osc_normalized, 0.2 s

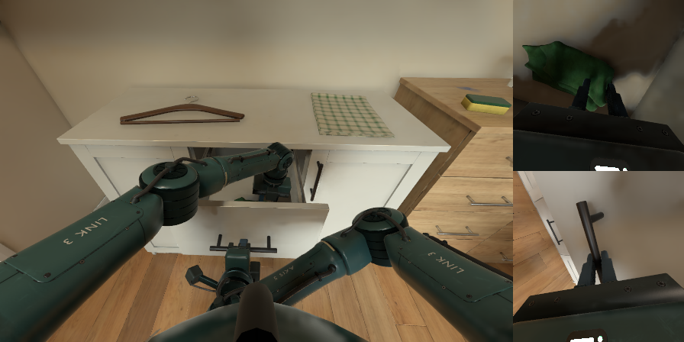R 372 33 671, 86 -4 -50, 50 -2 86, 12. L 545 -33 623, 0 13 -99, -3 -99 -13, 30. Base. Head 0 41. Camera 113 0 1157, 75 0 -66, 0 -100 0

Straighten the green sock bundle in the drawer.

[0.000, 0.000, 0.000, 0.000, 0.000, 0.000, 1.00, 0.000, -0.012, 0.037, -0.015, 0.000, 0.007, 0.45, 0.000, 0.000, 0.000, 0.000, 0.000]
